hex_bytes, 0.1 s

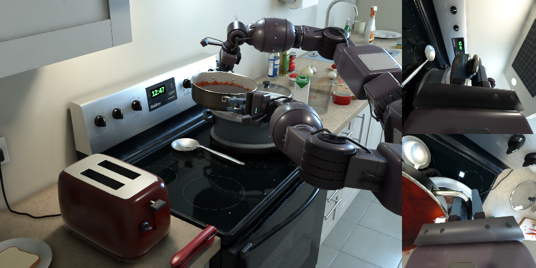R 79 505 1614, -28 91 30, 3 -30 95, 14. L 96 477 1194, -84 5 54, 8 -98 21, 15. Camera 778, 0 43 90, 100 0 0

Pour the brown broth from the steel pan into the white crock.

7E489881880F84480CFFF76B83F82B7D4813816FD3
